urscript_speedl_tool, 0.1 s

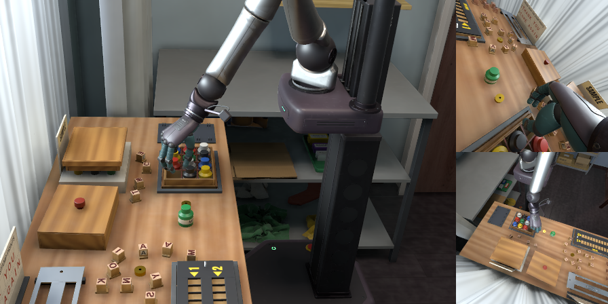R -98 802 1317, -1 100 1, -80 0 -60, 32, tips 15 24 125, 23 70 125, 6 71 125, -10 40 66, -21 39 59. Base. Camera 1693, 2 50 87, 100 -5 0

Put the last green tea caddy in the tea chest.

speedl(in_tool([0.197, 0.087, -0.005, -0.03, 0.01, 0.07]), a=5)
rq_move(171)
set_thumb([0.000, 0.000, 0.000])
set_index([0.000, 0.000, 0.000])
set_middle([0.000, 0.000, 0.000])
set_ring([0.000, 0.000, 0.000])
set_little([0.000, 0.000, 0.000])
set_base([0.000, 0.000, 0.00])
